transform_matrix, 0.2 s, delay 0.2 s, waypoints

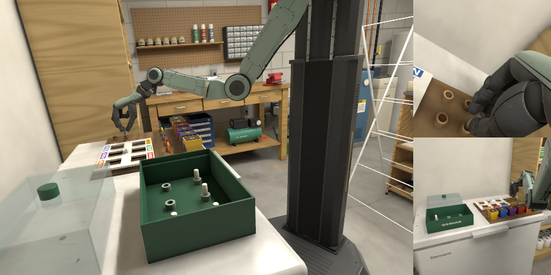R 529 -568 66, 16 -13 -98, 76 -62 21, 5, tips 20 42 148, 31 64 150, 8 68 150, -14 48 79. Base. Camera 915 393 297, -63 -71 -30, -73 68 -8
matrix: 0.633 0.756 0.164 0.529 0.774 -0.619 -0.134 -0.568 0.000 0.212 -0.977 0.066; gripper: 0.005; thumb: 0.020 0.042 0.148; index: 0.031 0.064 0.150; middle: 0.008 0.068 0.150; ring: -0.014 0.048 0.079
base: 0.000 0.000 0.000

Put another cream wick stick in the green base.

matrix: 0.633 0.757 0.163 0.545 0.774 -0.619 -0.133 -0.507 0.001 0.210 -0.978 0.097; gripper: 0.000; thumb: 0.020 0.047 0.148; index: 0.030 0.063 0.149; middle: 0.008 0.063 0.149; ring: -0.014 0.048 0.075
